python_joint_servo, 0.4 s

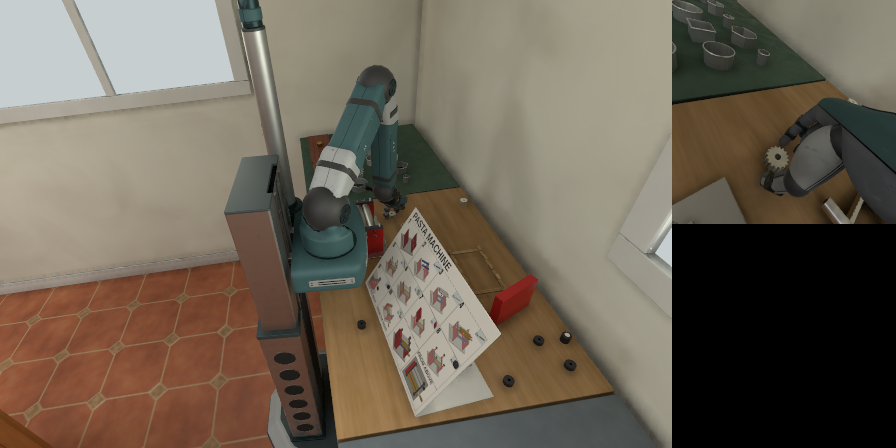R joints -56 47 130 -37 27, 296 400 16, -16 24 -96, 82 57 0, 27, tips 15 18 124, 15 75 126, 6 44 74. Torso joints 732. Base. Camera 89 -711 865, -1 78 -62, 100 -5 -8
arm.servo_j([-0.976, 0.812, 2.273, -0.649, 0.467])
arm.gripper.move(0.027)
arm.move_thumb(0.015, 0.018, 0.124)
arm.move_index(0.015, 0.075, 0.126)
arm.move_middle(0.006, 0.044, 0.074)
torso.move(0.732)
base.move(0.000, 0.000, 0.000)

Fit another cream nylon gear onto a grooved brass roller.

arm.gripper.move(0.016)
arm.move_thumb(0.015, 0.025, 0.124)
arm.move_index(0.016, 0.067, 0.125)
